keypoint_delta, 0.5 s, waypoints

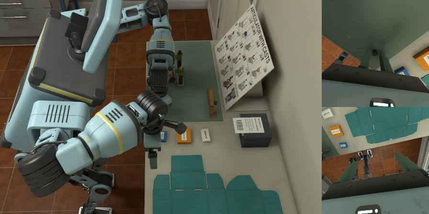R -35 928 583, 0 100 0, 2 0 -100, 110. L -19 1187 942, 0 100 1, 53 0 -85, 26. Base. Camera 1206, -1 78 63, 100 1 0

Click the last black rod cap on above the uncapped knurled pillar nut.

R500500500 L500503501491500515510500484 B500500500
